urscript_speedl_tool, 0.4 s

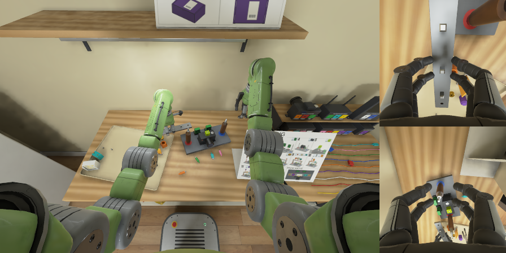R 289 533 512, -1 100 1, 7 1 -100, 41, tips 19 -28 146, 18 29 147, -18 28 146, -18 -28 146. L -121 667 491, 1 100 0, 30 0 -95, 33, tips 19 24 146, 18 -25 146, -18 -25 146, -18 24 146. Base. Head 0 52. Camera 1616, 0 79 61, 100 -1 0

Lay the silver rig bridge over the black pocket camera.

speedl(in_tool([0.013, 0.001, 0.003, 0.00, -0.01, 0.00]), a=5) # right
rq_move(172) # right
set_thumb([0.000, 0.000, 0.000]) # right
set_index([0.000, 0.000, 0.000]) # right
set_middle([0.000, 0.000, 0.000]) # right
set_ring([0.000, 0.000, 0.000]) # right
speedl(in_tool([0.011, 0.003, -0.002, 0.00, -0.01, 0.00]), a=5) # left
rq_move(219) # left
set_thumb([0.000, 0.000, 0.000]) # left
set_index([0.000, 0.000, 0.000]) # left
set_middle([0.000, 0.000, 0.000]) # left
set_ring([0.000, 0.000, 0.000]) # left
set_base([0.000, -0.004, -0.004])
set_head([0.00, 0.00])
